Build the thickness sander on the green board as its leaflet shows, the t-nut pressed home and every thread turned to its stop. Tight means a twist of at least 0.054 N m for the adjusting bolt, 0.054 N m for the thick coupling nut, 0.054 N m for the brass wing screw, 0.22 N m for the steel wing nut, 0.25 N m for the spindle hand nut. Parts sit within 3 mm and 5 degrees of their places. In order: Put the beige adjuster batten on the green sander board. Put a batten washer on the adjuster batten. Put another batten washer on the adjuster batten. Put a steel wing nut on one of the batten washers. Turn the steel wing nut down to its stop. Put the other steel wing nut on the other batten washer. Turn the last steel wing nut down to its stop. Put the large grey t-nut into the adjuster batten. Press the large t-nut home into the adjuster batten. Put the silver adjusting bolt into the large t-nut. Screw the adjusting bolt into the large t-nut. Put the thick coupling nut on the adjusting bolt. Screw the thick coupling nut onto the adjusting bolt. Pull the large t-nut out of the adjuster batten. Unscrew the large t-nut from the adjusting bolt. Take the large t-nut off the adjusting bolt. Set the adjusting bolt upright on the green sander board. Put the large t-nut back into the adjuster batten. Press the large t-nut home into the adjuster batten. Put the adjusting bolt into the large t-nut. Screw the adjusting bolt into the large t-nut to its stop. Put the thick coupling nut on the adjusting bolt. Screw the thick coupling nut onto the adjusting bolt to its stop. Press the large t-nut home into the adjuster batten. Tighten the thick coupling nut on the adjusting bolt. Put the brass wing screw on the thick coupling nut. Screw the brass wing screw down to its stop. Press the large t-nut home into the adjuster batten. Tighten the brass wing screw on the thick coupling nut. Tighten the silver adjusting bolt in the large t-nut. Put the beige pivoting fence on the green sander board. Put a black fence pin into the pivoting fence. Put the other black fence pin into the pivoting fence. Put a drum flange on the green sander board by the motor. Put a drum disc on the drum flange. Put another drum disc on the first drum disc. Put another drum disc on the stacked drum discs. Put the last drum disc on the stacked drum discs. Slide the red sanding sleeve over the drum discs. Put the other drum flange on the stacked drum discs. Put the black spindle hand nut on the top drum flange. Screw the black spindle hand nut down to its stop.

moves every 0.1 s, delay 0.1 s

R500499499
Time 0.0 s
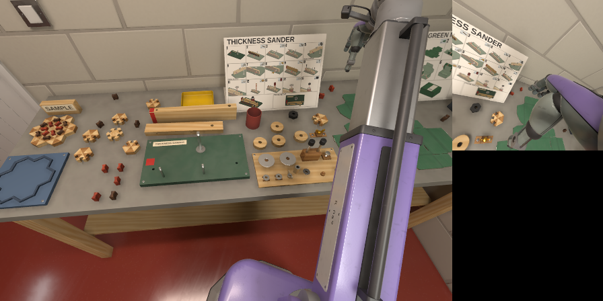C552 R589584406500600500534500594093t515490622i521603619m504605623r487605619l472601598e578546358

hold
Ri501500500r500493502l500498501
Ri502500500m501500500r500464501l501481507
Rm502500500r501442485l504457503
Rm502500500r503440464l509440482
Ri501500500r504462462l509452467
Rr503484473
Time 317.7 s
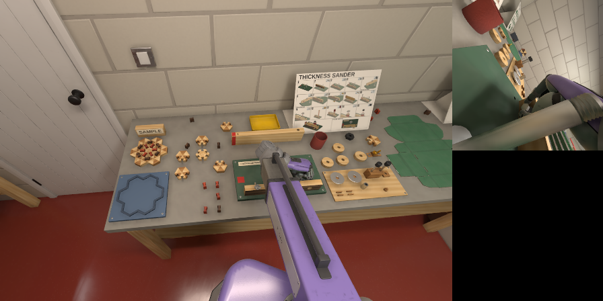C552 R580695361539582458591460508000t515535621i515565623m507533578r492529571l484530561e535656352

R509498500490501550500t500498500i500501500
R509499501489500553500t500496500i499503500
R509500501490499553500t500493500i499505500m500501503r500500502l500500503
R508500501492499550500i500503500m500502504r500501503l499501504
R506500501496499533500t500496501m500502506l500501504
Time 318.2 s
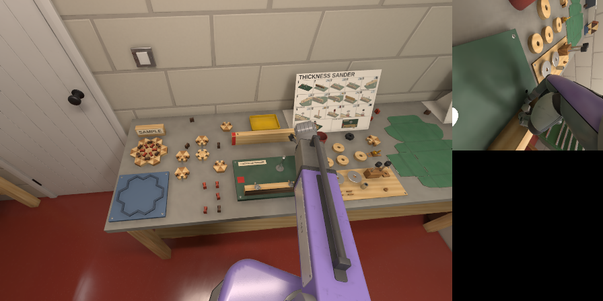C552 R581695361467575443589544508007t515529621i515568623m507533580r492530573l483530563e564639359

R503499500499500514500m500501503r499501503
R500499499500500503500m500501503r499501503l500502505
Rm499501502l499502504
Rm499501502l499501504
hold
R501500499500500501500t501502500i500501500
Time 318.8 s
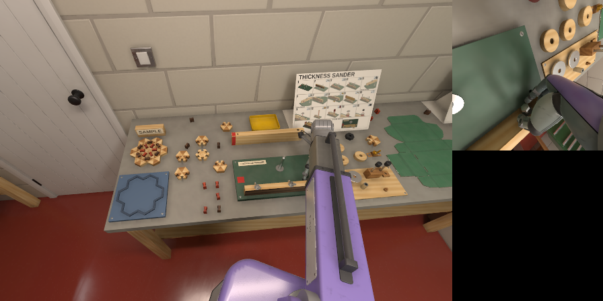C552 R581694361453566441578562507011t514526622i515569623m506536586r491532578l482532569e578638361

R502500498499500508500t501505500i500497500
R503500498498501513500i500494500
R503500499499501511500t500505500i500497500
Ri500496500
Rt500501500i500499500
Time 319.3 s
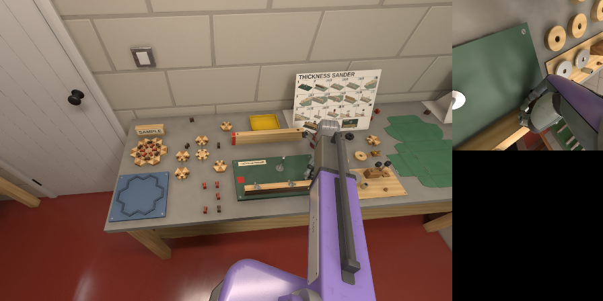C552 R581694361445559441570571506004t515531622i515565623m506536586r491532578l482532570e583639362

R499499499500500496500t500505498i501493499m500500499r500499498l501500499
R497498498502500477500t500501500i501498500m500500501r500499500l501501501
R494497498505500456500t500504499i500496499m501500500r500500499l501501500
R491496497509501443500t501509497i501492498m501499497r500499496l501500498
R491497497512501440500t502514495i502487497m500498496l501499496
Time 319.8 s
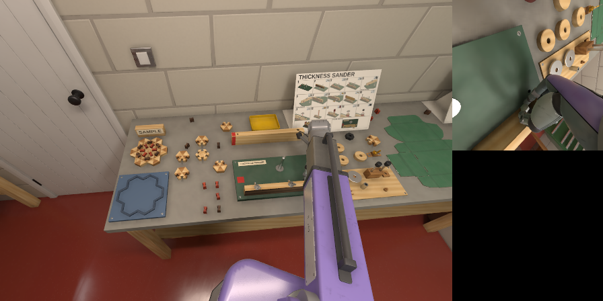C552 R581695361464573443587548507001t515533622i516562622m506536587r491531578l482532570e571638360

R491499497513499440500m500498496r500499496
R491501498511498443500t502512496m500498496r500499496l502500496
R494501499507498463500t501510496i501490497m500498496r500499496l502500496
R497501500504499483500t501507498i500493499m500499496r500499496l501500496
Rt501505499i500494499m500499496r500499496l500499496
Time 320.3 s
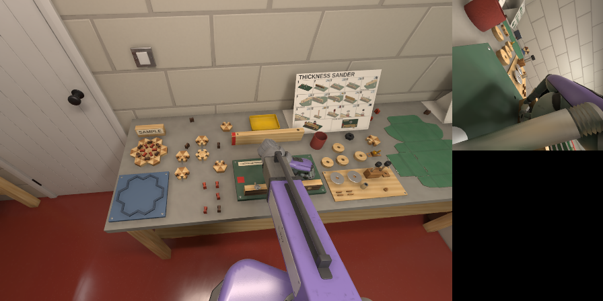C552 R580695360540581457591459508000t515535621i516562622m507533580r491530573l483531563e536656352

Rt501504499i500496499m500499496r500499496l500500497
Ri500497499m500500497r500500496l501500500
Rt501502500i500498500m500501500r500500499l500500501
R500499499499500501500t500500499i500499500m500500502r500500502
R502499499497500512500t500499500i500499500m500500502
R506498500494501531500t500499500i500499500
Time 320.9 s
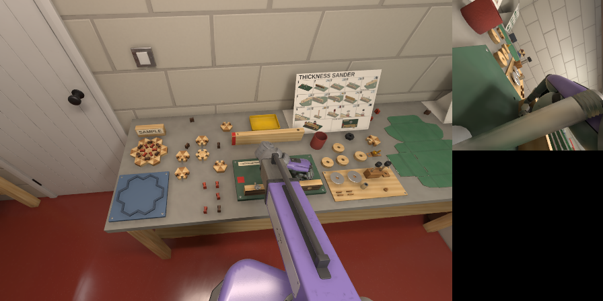C552 R580695361543580458590456508000t515534622i516563622m507533576r492529569l483531560e535657352

R508497500492502545500t500498500i500499500
R509498501490501551500t500498500i500501500
R508500501490499553500t500495500i499505500m500500501l500500501
R508501501491499553500t500495500i499506500m500501503r500501503l500501505
R507500501494499542500t500496500i499504500m500502507l500501506
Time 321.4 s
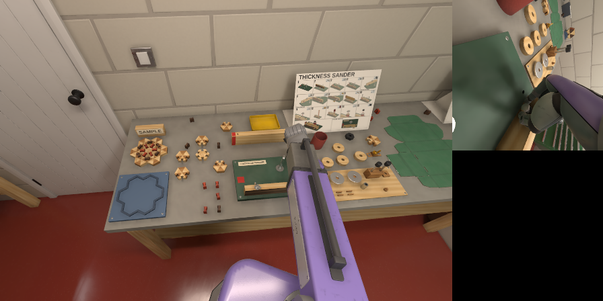C552 R581695360481582445596527508003t515531622i515566623m507533578r492529571l483531561e561640358

R504499500497500523500i500501500m500503506r500501503l499501505
R501499499m500502504r500501503l499501504
Rm500501503r500501503
Rm500501502l500501502
R501500499500500501500t500501501i500499500r500501502l500500503
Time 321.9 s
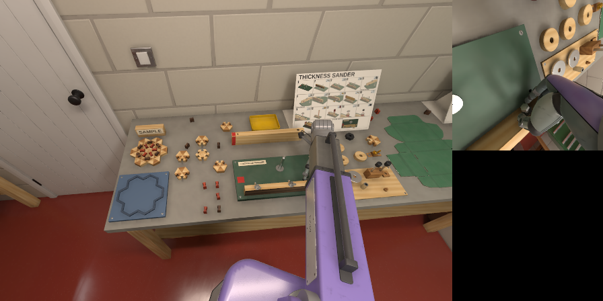C552 R581694361453566441578562506010t515527621i515569623m507536585r492530576l482532568e578638361

R501500499500500508500t500504501i500496500
R502500499499500514500i501495499
R502500499499500511500t501506500i501495500
hold
Ri499500500
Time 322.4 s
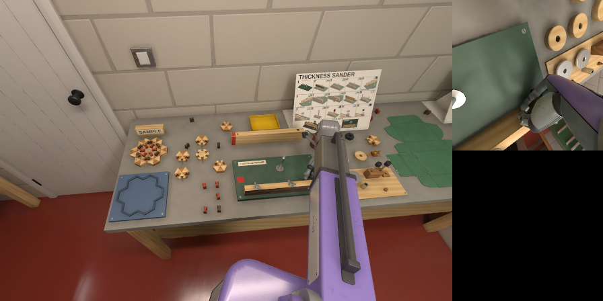C552 R581694361445559441570571506004t515531622i516564622m507536586r492531578l481532570e583639362

R500499499501500496500t500501499i499502500
R498498499502500477500t500506497i500496499m500499499r500499498l501500499
R494497498505501456500t501511496i501490498m500498496r500499496l502499496
R491496497509501443500t502514495i502489497
R491498497512500440500m500498496r500499496l502499496
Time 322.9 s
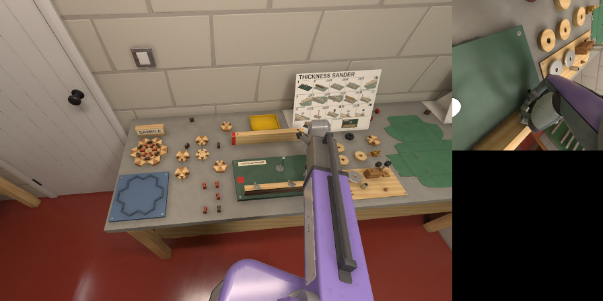C552 R581694361463573442587549506000t514534621i516562622m507535585r492531577l482532569e571638360

R491500498513499439500m500498496r500499496l502500496
R492501498512498443500t501511496i501490498m500498496r500499496l501499496
R495501499508498462500m500499496r500499496l501499496
R498501500503499484500m500499496r500499496l500499496
Rt502512496i502487497m500499496r500499496
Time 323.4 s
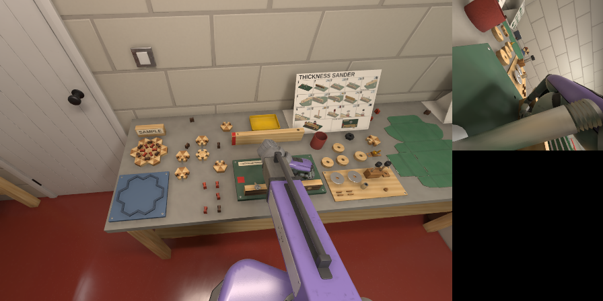C552 R580695360541581458591458508000t515536621i516563622m507533579r492529571l484530562e536656352

Ri502489497m500499496r500499496
Rt502511497i501490498m500499496r500499496l501501499
Rt501505498i501495499m500500499r500500499
Rt500499500i500499500m500501502r500501502l500500501
R503499499498501511500i500499500
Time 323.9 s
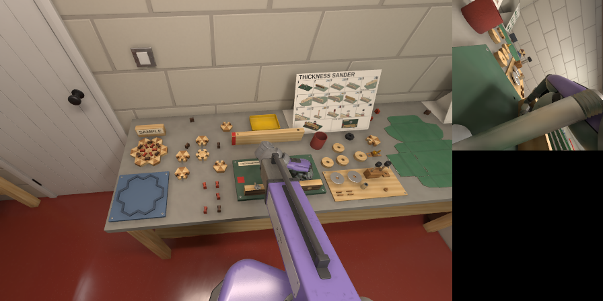C552 R580695361543580458589456508000t514535621i516563622m507532573r492528567l484530558e535657352

R506498500495501531500t500499500i500501500m500500502r500500501
R508497500491501546500t500499500
R509498501489500552500t500499500i500501500
R509499501489500553500t500495500i499504501m500500501l500500501
R508500501491499553500t500493500i499505500m500502505r500501503l500501505
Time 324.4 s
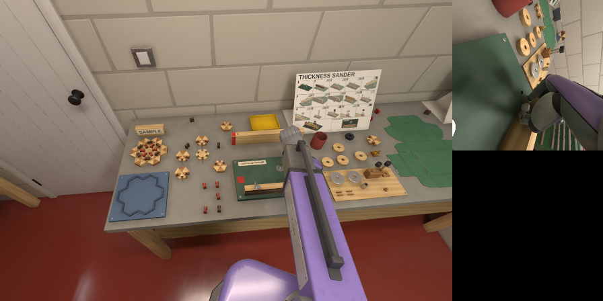C552 R581695360489584447598518508001t514532622i515565623m507532576r492528569l483530559e553642356

R507500501495499542500t501493500i500504500m500502506r499502505
R504499500498500523500t501497500i500501500m500502506r499502506l499502506
R501499499m499503505r499502504l499501506
Rm500501503r500501503l499501505
Rm500501503r500501502
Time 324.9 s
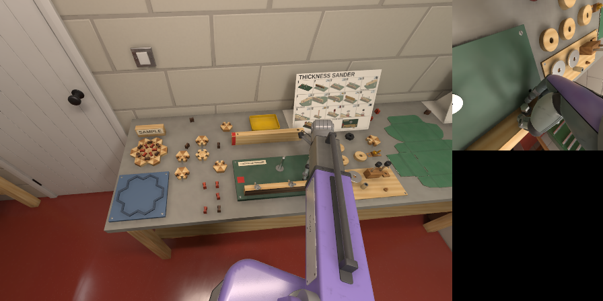C552 R581694361453566441579562507011t515526622i515569623m506535584r491531576l482531567e578638361

Rm500501502l500501502
Rr500500501l500501502
R501500499500500501500t500501500i500499500
R502501499499500508500t500504501i500496500
R503501499499500514500i500495500
R503500500499500512500t500504500i501495499
Ri500499500
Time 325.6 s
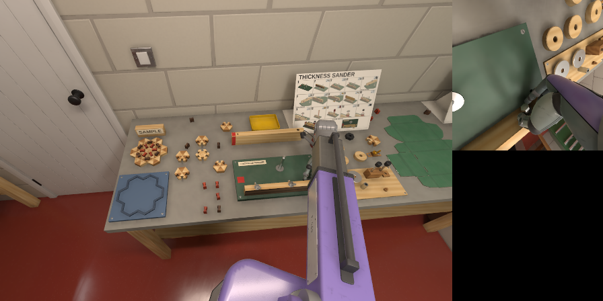C552 R582695361447561441572569506007t515529622i515566623m506536587r491532578l482532570e582639362

Rt500505498i500496499m500500499r500499499l501500500
R500499498501500495500t501509497i501492498m500498496r500499496l501499497
R497498498502500476500t501512496i502487497m500498496r500499496l502499496
R494497498505500456500m500498496r500499496
R491496498509501444500t501511496i501491498m500498496r500499496l502500496
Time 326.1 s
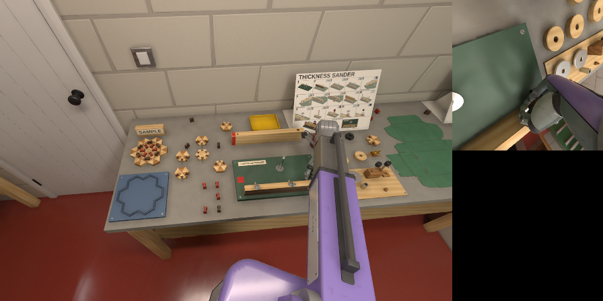C552 R581695361452565441577563506000t515533621i516561622m506535583r492531576l482531568e579639361

R491498497512501440500m500499496r500499496l501499496
R491500497513499440500m500499496r500499496l501499496
R492502497511498444500i502489497m500499496r500499496l501499496
R494502498508498462500m500499496r500499496l501500497
Rt502509497m501499496r500499496l501500497
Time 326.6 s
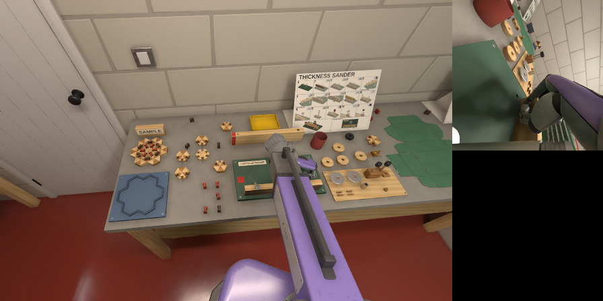C552 R581694360530584455595470508000t515534620i516561622m506533578r492529571l484530561e540651353

Rm501499496r500499496
hold
Rm500500497r500500497l500501499
Rt501504499i500494499m500500499r500500499
Rt500499500i500499500m500500501r500500501l500500501
R503500500498500511500i501500500m500500502
R506499500494501531500t500499500i501500500
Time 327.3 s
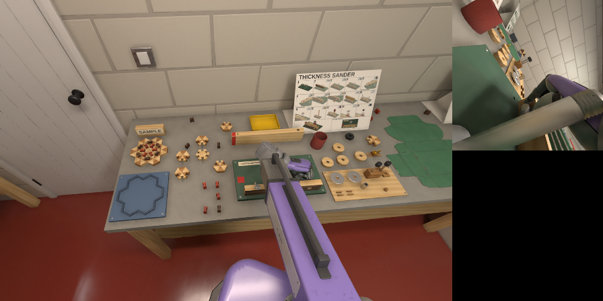C552 R580695360543580458590456508000t515534620i516563622m507532572r492528567l483531557e535657352

R509498500491502546500t500499500i500501500
R509498501489501552500t500499500
R508499501489499553500t500495500i500505500m500500501l500500501
R508500501491499553500t500491500i499507500m499502507r500500503l500500506
R507500501494499542500t500490501m499503509r500500504l500500505
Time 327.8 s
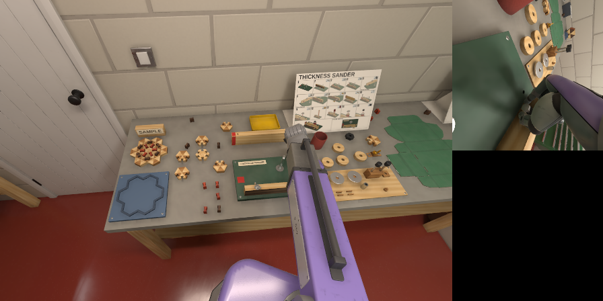C552 R581695360482582445596527508002t515531621i516565623m507532574r492528568l483530558e561640358

R505499501498500523500t500494501i499504500m499503508r499503506l499502509
Rm500502506r499502505
R500499498500500501500m500501503r499502505
Ri500501500m500501503
Rr500501501l500501502
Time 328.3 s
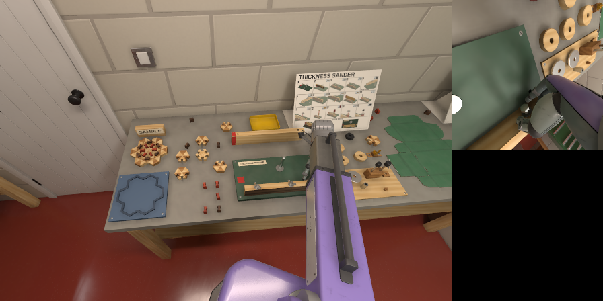C552 R582694361453566441578562507016t514522622i515572623m506535585r491530576l482532568e578638361

R501499500500500501500t500502500i500494499r500501501l500501502
R501500500499501507500t501505500i501491499
R502500500499501513500t500508500i500493499
R502500499499500511500t500510500i500499500
Rt500503500i500501500
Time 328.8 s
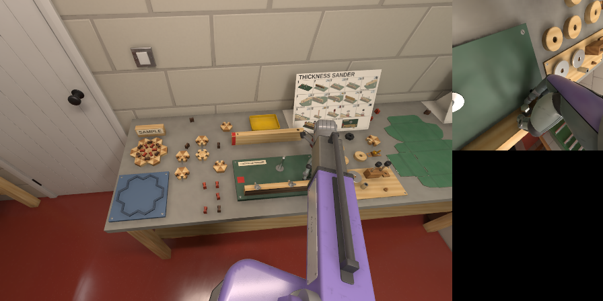C552 R581694361447561441573568506008t515526622i516564622m506536586r491532579l482533570e582639362

Rt500503500
Rt500502500i500499500
Ri499500500
R500499499501501496500
R497498499502501477500i500499500
R494497498505500456500t500501500
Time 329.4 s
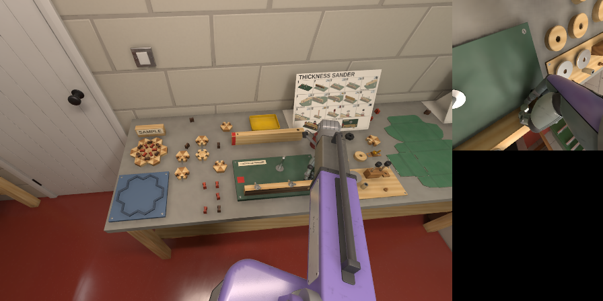C552 R581694361446560441571570506002t515533622i515565622m506536586r491532579l482533570e583639362

R491496498508500443500t501500500
R491497497512501440500i500497500
R491500498513500440500t501505499r500499499
R492501498512498444500t501511497i501491498m500499496r500499496l501499498
R494501499507498463500t501514495i502487497m500498496l501499496
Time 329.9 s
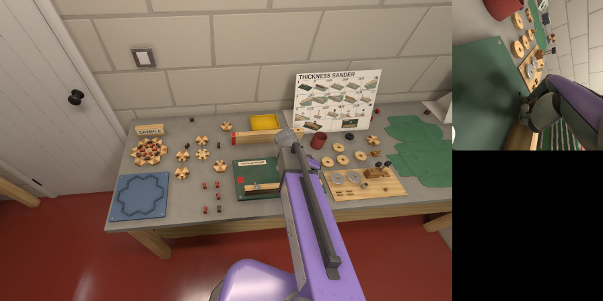C552 R581694360514587452599488508002t515532622i516563622m506536586r491532579l482533570e546646354

R498500499503499484500m500498496r500499496l502499496
Ri502487497m500498496r500499496l502500496
Rt502512496m500498496r500499496l501500496
Rm500499496r500499496l501499496
Rt501506498i501494499m500500499r500500499l500500499
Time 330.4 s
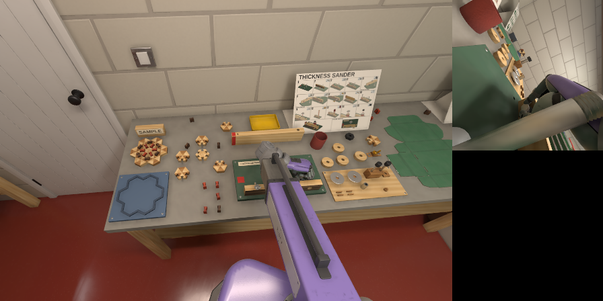C552 R580695360543580458589456507000t515535621i516561622m506533580r491530573l483532564e535657352

Rt500501500i500501500m500501502r500501502l500500502
R502499500498500511500t500499500m500501503
R505498500494501530500i500501500
R508498500491501546500t500499500l500500501
R509498501490501552500t500499500i500501500
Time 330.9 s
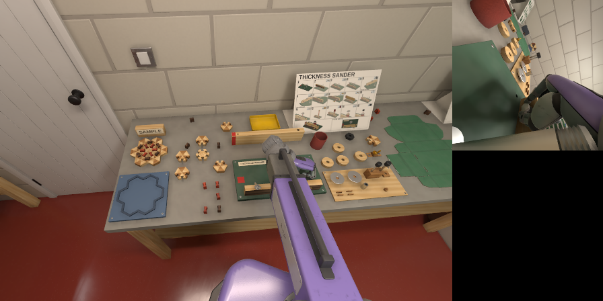C552 R581695360521586453598481508001t515533622i516564623m506534581r491531574l483531564e540651353

R509499501490500553500t500495499i499504500l500500501
R508500501491499553500t500493500i499506501m500501503r500500502l500500502
R507500501494499542500i499504500m500502504l500500504
R504499500498499524500t500497501i500501500m500501503r500501502
R501499499m500501503r500501502
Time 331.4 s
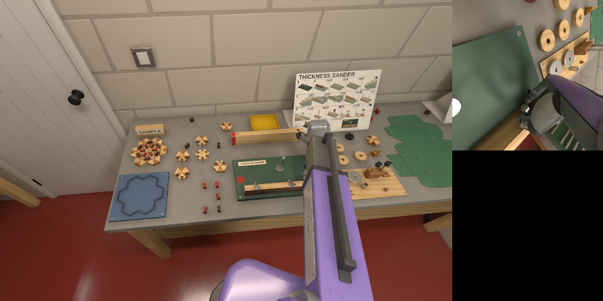C552 R581694361455567441580559506011t515526622i515569623m506535584r491531576l483531567e574638361

Rl500501502
Rt500501500
R501500499500501501500t500503500i500499500l499501503
R502501499499501507500t500506500i500496500
R502501499498500513500i500495500
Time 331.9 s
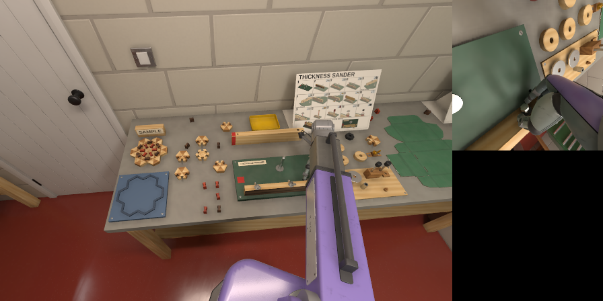C552 R581694361452565442578563506009t515527622i515568623m506536587r491532578l482532570e578638361

R502500500499500511500t500505500i500495500
Rt500501500i500499500
Rt501506498i501495499m500500499r500499498l501500499
R500499498500500496500t501510496i501490498m500499496r500499496l501499497
R497498498502500477500t501513495i502486497m500498496l502499496
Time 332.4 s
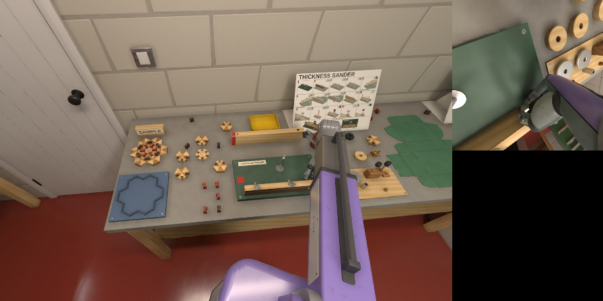C552 R581694361445559441570571506001t515534622i516563622m506536586r492531578l482532570e584639362

R494497498505500456500m500498496r500499496l502499496
R492496497509501444500t502514496i502488497m500498496r500499496l502500496
R491497497512501440500t502512496i502490497m500498496r500499496l502500496
R491500497512499440500t501510497i501492498m500499496r500499496l501499496
R491502498511498444500t501507498i501494499m500499496r500499496l501499496
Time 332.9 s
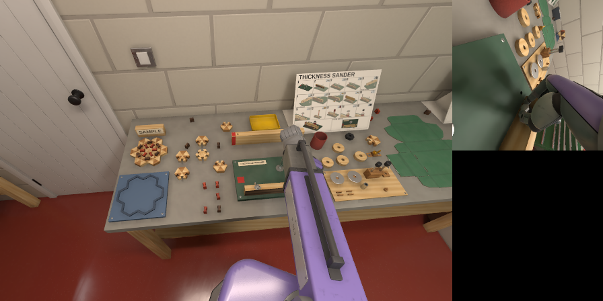C552 R581694360505587451600499508000t515534621i516562622m506533579r492530572l484531563e554642356

R494501499508498462500t501511497i501490498m500499496r500499496l500500497
R498501499t502512496i502487497m500499496r500499496
Ri502486496m500499496r500499496l500501498
Rt502509497i501491498r500500496
Rt502507498i501493499m500501498
Rt501503499i501496499m500501500r500500499
